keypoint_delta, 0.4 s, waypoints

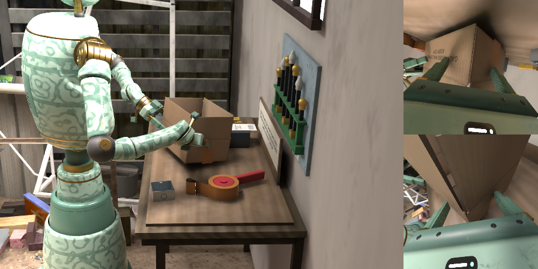R -19 771 1783, 18 54 83, 97 4 -23, 103. L -123 774 1980, 78 54 -32, 36 4 93, 96. Base. Camera 1693, 1 38 92, 100 -2 0

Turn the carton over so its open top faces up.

R494527502506500500498488507 L498524495505490495503500505 B500500500
